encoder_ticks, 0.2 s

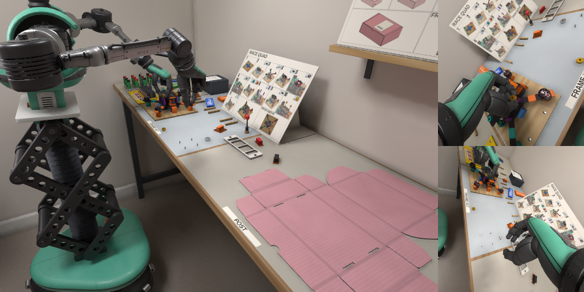R joints 89 101 -83 117 115 -61 -41, 384 -365 186, 1 0 -100, 64 77 1, 23, tips 15 28 124, 23 66 125, 6 66 125, -10 41 66, -21 39 60. L joints 100 44 -110 126 48 -57 70, 421 40 90, 0 1 -100, -89 45 1, 7, tips 16 -35 124, 23 -58 125, 6 -56 124, -10 -40 60, -21 -40 54. Torso joints 294. Base. Camera 62 -1199 494, 41 79 -47, 89 -46 -1
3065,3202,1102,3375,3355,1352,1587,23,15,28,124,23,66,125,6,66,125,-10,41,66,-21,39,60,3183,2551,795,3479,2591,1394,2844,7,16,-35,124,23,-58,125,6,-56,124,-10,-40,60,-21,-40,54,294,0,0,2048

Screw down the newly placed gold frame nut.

3066,3202,1103,3374,3355,1351,1587,24,15,28,124,23,66,125,6,66,125,-10,40,66,-21,39,60,3253,2579,717,3436,2764,1611,2497,0,16,-44,121,23,-53,123,6,-52,123,-10,-41,57,-21,-41,52,293,0,0,2048
